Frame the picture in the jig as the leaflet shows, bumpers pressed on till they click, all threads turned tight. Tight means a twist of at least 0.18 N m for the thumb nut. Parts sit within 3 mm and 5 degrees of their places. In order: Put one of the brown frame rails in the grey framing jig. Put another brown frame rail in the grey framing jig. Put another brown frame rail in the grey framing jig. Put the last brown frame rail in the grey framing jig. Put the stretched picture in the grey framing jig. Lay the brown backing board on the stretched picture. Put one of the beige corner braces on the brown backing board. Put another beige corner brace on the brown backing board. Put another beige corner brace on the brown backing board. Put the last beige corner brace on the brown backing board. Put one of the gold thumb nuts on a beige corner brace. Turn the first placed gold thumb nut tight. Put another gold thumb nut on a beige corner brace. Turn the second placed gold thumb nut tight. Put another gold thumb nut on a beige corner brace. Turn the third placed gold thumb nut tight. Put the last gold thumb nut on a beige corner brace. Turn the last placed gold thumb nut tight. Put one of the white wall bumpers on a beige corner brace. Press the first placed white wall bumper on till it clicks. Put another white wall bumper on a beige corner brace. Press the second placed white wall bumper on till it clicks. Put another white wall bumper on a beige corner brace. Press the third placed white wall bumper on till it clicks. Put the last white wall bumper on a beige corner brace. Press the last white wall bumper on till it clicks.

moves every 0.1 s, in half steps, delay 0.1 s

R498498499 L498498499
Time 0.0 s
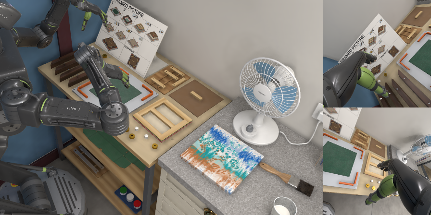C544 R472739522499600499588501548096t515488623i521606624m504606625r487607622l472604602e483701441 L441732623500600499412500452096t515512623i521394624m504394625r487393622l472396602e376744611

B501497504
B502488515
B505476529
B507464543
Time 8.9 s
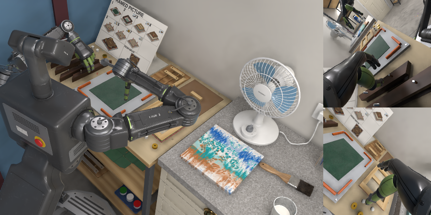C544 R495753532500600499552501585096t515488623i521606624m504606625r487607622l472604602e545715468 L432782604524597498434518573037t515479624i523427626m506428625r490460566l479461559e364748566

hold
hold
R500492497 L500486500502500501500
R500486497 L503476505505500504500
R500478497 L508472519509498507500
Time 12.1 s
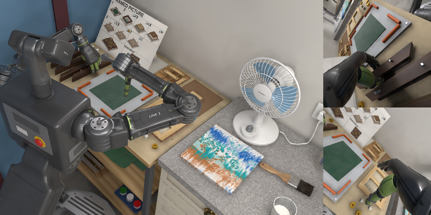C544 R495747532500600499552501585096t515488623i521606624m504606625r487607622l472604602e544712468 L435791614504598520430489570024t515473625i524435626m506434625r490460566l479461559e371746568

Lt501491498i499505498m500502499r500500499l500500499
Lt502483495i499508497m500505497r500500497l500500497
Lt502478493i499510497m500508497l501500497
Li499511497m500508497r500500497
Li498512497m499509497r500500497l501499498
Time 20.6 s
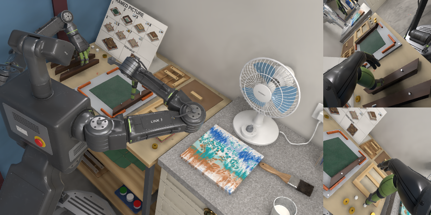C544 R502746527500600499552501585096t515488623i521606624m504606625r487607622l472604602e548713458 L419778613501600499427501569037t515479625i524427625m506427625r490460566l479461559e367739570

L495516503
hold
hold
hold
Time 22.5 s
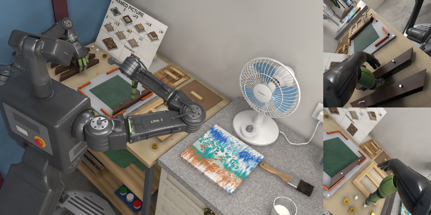C544 R502746527500600499552501585096t515488623i521606624m504606625r487607622l472604602e548713458 L418789614499600499428500569037t515479625i524427625m506427625r490460566l479461559e369742569

Lt500493500i500504500m500505500
L500500497t500494500i500504500m500505500
Lt500500499i500504500m500505500
Li500505500m500500499
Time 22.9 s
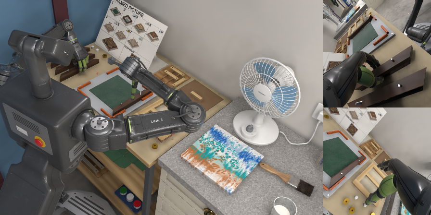C544 R502746527500600499552501585096t515488623i521606624m504606625r487607622l472604602e548713458 L418791614499600499428500569024t515472625i524432625m506433626r490460566l479461559e370743569

Lt500493499i500501500m500503499r500500499
Lt501483496i499503499m500505498r500500497l500500498
Lt502477493i499506498m500509497l501500497
Lt502478493i499509497m500510496r500500497
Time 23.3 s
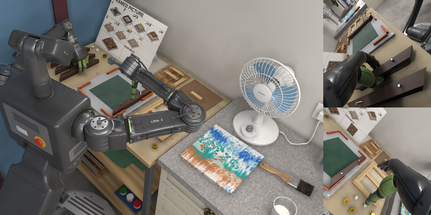C544 R502746527500600499552501585096t515488623i521606624m504606625r487607622l472604602e548713458 L418791614499600499428500569022t515470625i524433625m506434625r490460565l479461558e370743569

Lm500511496r500500497l501499497
L500496497r500500497
L501490496r500500497l500500498
L502480497500498500500r500500497l500500498
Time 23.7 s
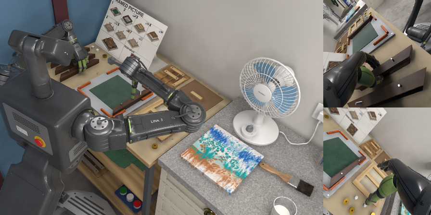C544 R502746527500600499552501585096t515488623i521606624m504606625r487607622l472604602e548713458 L418791614499600499428500569021t515470624i524434625m507434625r490460561l479460555e370743569

L515464494500492500500
L530452491500482500500r500499497l500499498
L551448484500470500500e486496499
L569448481500458500500
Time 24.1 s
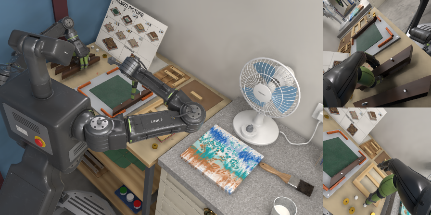C544 R502746527500600499552501585096t515488623i521606624m504606625r487607622l472604602e548713458 L423784613499600499422500562021t515470624i524434625m507434625r490459558l479460552e367742569

L584452477501448498500r499499499l500499499
L593460477501444498500
L597468475500442500500
L597474475500442500500r500498499
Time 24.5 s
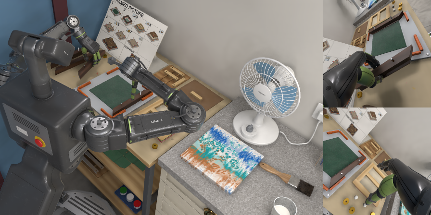C544 R502746527500600499552501585096t515488623i521606624m504606625r487607622l472604602e548713458 L439776609499600499406500533021t515470624i524434625m507434625r490458557l478459551e367743568

L594478475501442498500
L597480475501442498500
L597482475501442498500
L594486475501442498500
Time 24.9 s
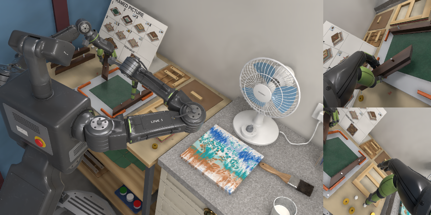C544 R502746527500600499552501585096t515488623i521606624m504606625r487607622l472604602e548713458 L460771604499600499400499491021t515470624i524434625m507434625r490457556l478458551e373745568

L594492475501440498500
L594498475500442500500
L584508477500448500500e583496489
L570520479500456500500e571500485
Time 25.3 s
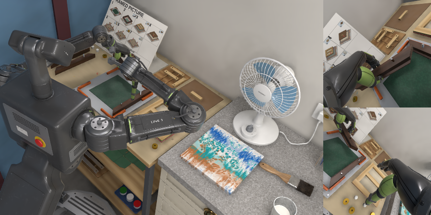C544 R502746527500600499552501585096t515488623i521606624m504606625r487607622l472604602e548713459 L480770598500600499414500450021t515470624i524434625m507434625r490457556l478458551e389745568

L547532486501468498500
L527540491501480498500
L511538496500490500500
L501526498t503480493m499512495
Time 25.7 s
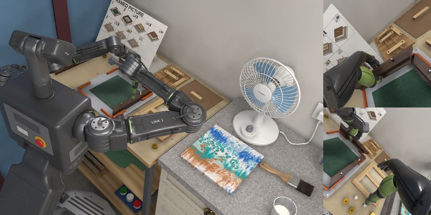C544 R502746527500600499552501585096t515488623i521606624m504606625r487607622l472604602e548713458 L492777595501600499429500430021t515470624i524434625m507434625r490457556l478458551e400746564

L497512498
hold
hold
hold
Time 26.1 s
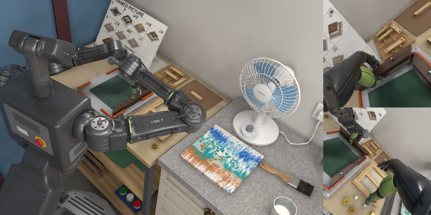C544 R502746527500600499552501585096t515488623i521606624m504606625r487607622l472604602e548713458 L492780595501600499430500429021t516470624i524434625m506434625r490457556l478458551e401748563

hold
L497498500
L496498502
hold
Lt501480494
hold
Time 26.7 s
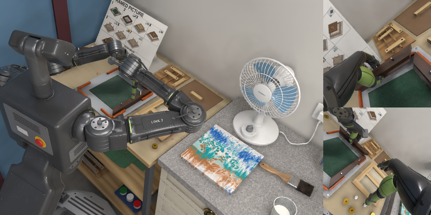C544 R502746527500600499552501585096t515488623i521606624m504606625r487607622l472604602e548713458 L492781595501600499430500429021t516470624i524434625m506434625r490457556l478458551e400748563

hold
L495500496502504501500
L494502495502508501500
L495508496
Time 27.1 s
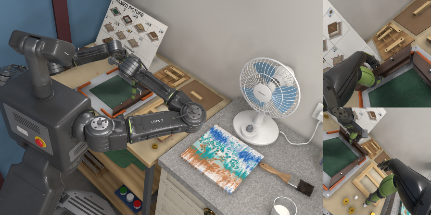C544 R502746527500600499552501585096t515488623i521606624m504606625r487607622l472604602e548713458 L492781595500600499428500430021t516470625i524434625m506435625r490457556l478458551e400748564

L497510498
L495510496
L494508495
L495504496
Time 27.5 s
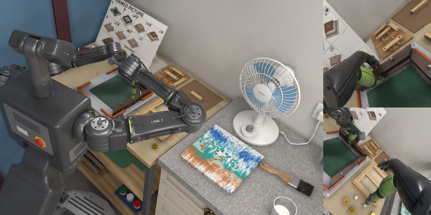C544 R502746527500600499552501585096t515488623i521606624m504606625r487607622l472604602e548713458 L491784594500600499427500432021t516470625i524434625m506435625r490457556l478458551e399750563

L495500496
L497500498t500480494
L498504499
L498508499
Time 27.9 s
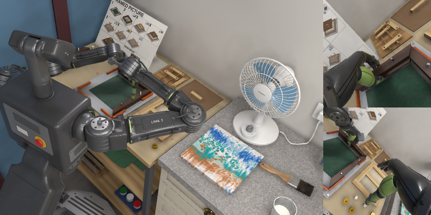C544 R502746527500600499552501585096t515488623i521606624m504606625r487607622l472604602e548713458 L491785594500600499427500432021t516470625i524434625m506435625r490457556l478458551e398751563

L498512499
L498512499
L497510498
L497504498
